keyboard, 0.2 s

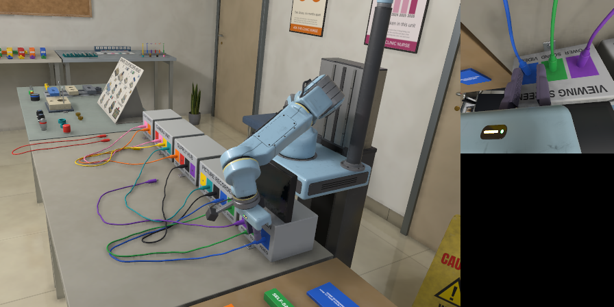R 91 556 879, 22 97 12, -49 0 87, 24. Base. Camera 630, 2 37 93, 100 -7 0

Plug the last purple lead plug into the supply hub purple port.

> a28 r3 w29
